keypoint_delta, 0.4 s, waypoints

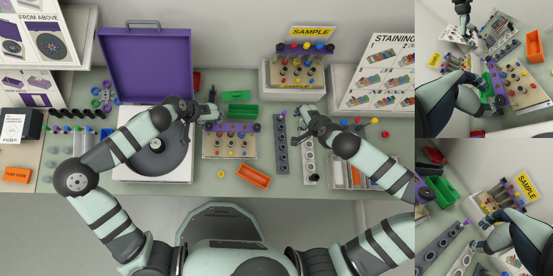R 305 858 276, -1 100 1, -7 -1 100, 35, tips 13 15 105, 20 63 106, 6 63 105, -8 34 56. L 6 849 269, 0 100 -1, -95 0 -31, 36, tips 12 -15 104, 20 -63 106, 5 -64 106, -8 -34 55. Base. Camera 1036, 0 97 25, 100 0 0

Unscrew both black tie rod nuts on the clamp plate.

R405500495502501499497501498t500499500i500500500m500500500r500500500 L498511502503501530496500469t500500500i500500500m500500500r500500500
